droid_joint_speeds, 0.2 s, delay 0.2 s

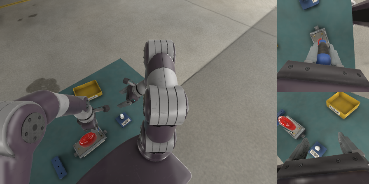R joints 41 8 65 94 81 48 17, 385 -257 179, 51 52 -68, 72 -69 1, 85. L joints -41 15 39 95 1 31 101, 330 -50 196, -1 0 -100, -87 49 1, 30. Torso joints 873. Base. Camera -4 -50 859, 43 -38 -82, -66 -75 0

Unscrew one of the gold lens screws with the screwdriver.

[0.00, 0.00, 0.00, 0.00, 0.00, 0.00, 0.00, 0.09, 0.00, -0.01, 0.00, 0.02, -0.04, 0.00, -2.10, 0.78, 0.000, 0.000, 0.000, 0.00]
